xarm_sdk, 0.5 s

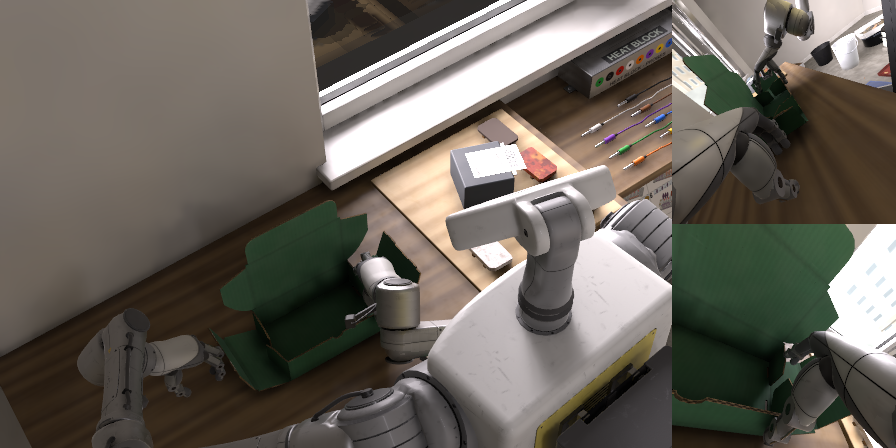R 542 -85 839, 22 -9 -97, 89 -40 23, 104, tips 9 -7 133, 26 116 133, 7 113 135, -11 44 71. L 607 275 835, -2 -15 -99, 9 98 -15, 48, tips 13 -18 134, 25 -83 135, 7 -81 135, -11 -43 72. Base. Camera -392 584 2383, 55 -36 -75, -62 -78 -8
right.set_servo_cartesian([541.6, -85.5, 839.4, 166.4, -0.4, 65.7])
right.set_gripper_position(850)
right.move_thumb(9.2, -6.9, 133.3)
right.move_index(26.0, 116.1, 133.4)
right.move_middle(7.0, 112.8, 135.1)
right.move_ring(-10.8, 43.7, 71.4)
left.set_servo_cartesian([606.8, 275.3, 834.7, -171.4, -0.2, 174.8])
left.set_gripper_position(392)
left.move_thumb(13.2, -17.9, 133.9)
left.move_index(25.3, -83.0, 135.4)
left.move_middle(6.6, -80.8, 135.2)
left.move_ring(-10.6, -43.4, 71.5)
base.move(0.0, 0.0, 0.0)

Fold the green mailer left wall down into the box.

right.set_servo_cartesian([541.8, -85.8, 833.7, 168.0, -0.1, 65.8])
right.set_gripper_position(739)
right.move_thumb(8.9, -6.4, 132.6)
right.move_index(26.8, 114.5, 133.3)
right.move_middle(7.0, 112.1, 135.0)
right.move_ring(-10.8, 43.7, 70.8)
left.set_servo_cartesian([602.7, 231.5, 845.7, -158.2, -0.3, 174.8])
left.set_gripper_position(366)
left.move_thumb(14.1, -19.9, 133.6)
left.move_index(25.3, -81.0, 135.2)
left.move_middle(6.5, -80.9, 134.7)
left.move_ring(-10.6, -43.5, 71.3)
